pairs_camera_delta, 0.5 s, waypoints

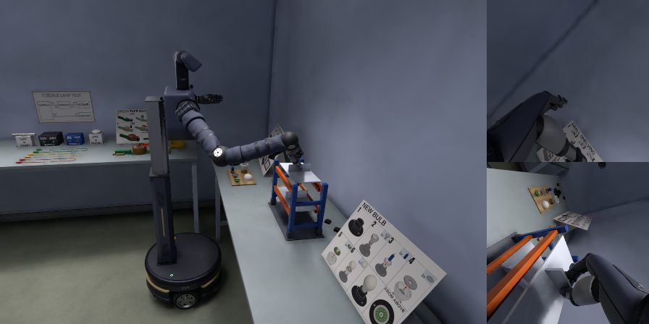R 269 20 1420, 53 74 41, -18 -38 91, 1, tips 15 39 125, 24 55 126, 6 56 125, -10 42 56, -22 42 51. L -196 -472 2207, 88 25 -40, -47 41 -78, 96, tips 15 12 123, 21 -106 124, 4 -106 125, -13 -107 122, -28 -104 102. Base. Camera 855, 3 -92 -38

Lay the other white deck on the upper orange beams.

R: position x=-1 y=+16 z=+7 rotation rx=+0.6 ry=-1.1 rz=+2.7 grip=-1 thumb thumb_x=+2 thumb_y=+16 thumb_z=-6 index index_x=-2 index_y=-9 index_z=-4 middle middle_x=+0 middle_y=-7 middle_z=-3 ring ring_x=+0 ring_y=-1 ring_z=+1 little little_x=+1 little_y=-1 little_z=+1 | L: position x=+0 y=+0 z=+0 | base forward=+0 left=+0 turn_left=+0.0
